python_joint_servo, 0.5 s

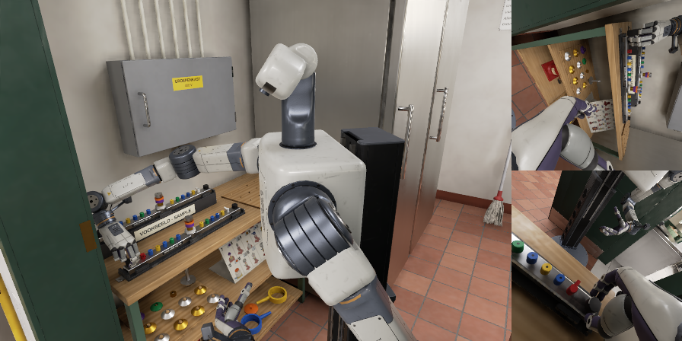R joints 80 31 -99 52 -57 94 55, 569 -242 52, 0 0 -100, -78 62 0, 28, tips 15 25 124, 23 68 125, 6 68 125, -10 40 66, -22 39 60. L joints -36 8 -15 122 77 -64 44, 216 -46 53, -29 -92 26, -64 38 66, 96, tips 15 12 123, 21 -106 124, 4 -106 125, -13 -107 122, -28 -104 102. Torso joints 694. Base. Camera 177 641 662, -5 -94 -34, -100 7 -4
right.servo_j([1.394, 0.547, -1.729, 0.900, -0.989, 1.636, 0.967])
right.gripper.move(0.028)
right.move_thumb(0.015, 0.025, 0.124)
right.move_index(0.023, 0.068, 0.125)
right.move_middle(0.006, 0.068, 0.125)
right.move_ring(-0.010, 0.040, 0.066)
right.move_little(-0.022, 0.039, 0.060)
left.servo_j([-0.621, 0.132, -0.254, 2.121, 1.349, -1.116, 0.776])
left.gripper.move(0.096)
left.move_thumb(0.015, 0.012, 0.123)
left.move_index(0.021, -0.106, 0.124)
left.move_middle(0.004, -0.106, 0.125)
left.move_ring(-0.013, -0.107, 0.122)
left.move_little(-0.028, -0.104, 0.102)
torso.move(0.694)
base.move(0.000, 0.000, 0.000)

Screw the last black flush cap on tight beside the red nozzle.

right.servo_j([1.387, 0.597, -1.712, 0.951, -0.962, 1.560, 1.092])
right.gripper.move(0.007)
right.move_thumb(0.016, 0.036, 0.123)
right.move_index(0.023, 0.061, 0.125)
right.move_middle(0.006, 0.061, 0.124)
right.move_ring(-0.010, 0.040, 0.065)
right.move_little(-0.021, 0.039, 0.059)
left.servo_j([-0.621, 0.132, -0.256, 2.122, 1.347, -1.115, 0.777])
